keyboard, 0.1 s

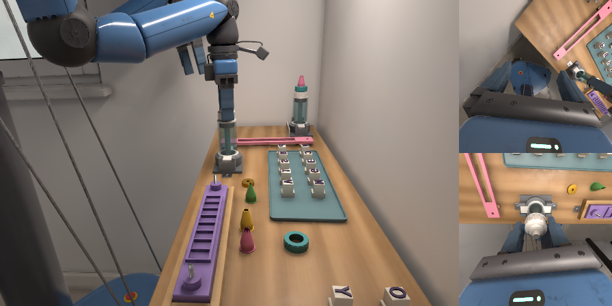R -15 172 701, 0 100 0, 11 0 -99, 50. L -109 94 940, 19 98 0, 52 -10 -85, 94. Base. Camera 312, -2 37 93, 100 5 0

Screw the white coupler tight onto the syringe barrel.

R> q1 x15
